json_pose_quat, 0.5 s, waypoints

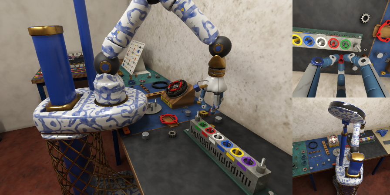R 490 -129 160, 0 1 -100, 9 100 1, 11, tips 0 -14 146, 11 7 146, -12 6 146. Base. Camera 219 -753 509, 1 91 -41, 100 -2 -4
{"arm": {"position": [0.490, -0.129, 0.160], "rotation": [0.002, -0.046, -0.999, -0.003], "gripper": 0.011, "thumb": [0.000, -0.014, 0.146], "index": [0.011, 0.007, 0.146], "middle": [-0.012, 0.006, 0.146]}, "base": [0.000, 0.000, 0.000]}

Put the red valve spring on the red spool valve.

{"arm": {"position": [0.479, -0.165, 0.135], "rotation": [0.004, -0.090, -0.996, 0.001], "gripper": 0.000, "thumb": [0.000, -0.007, 0.144], "index": [0.004, 0.003, 0.142], "middle": [-0.004, 0.002, 0.142]}}
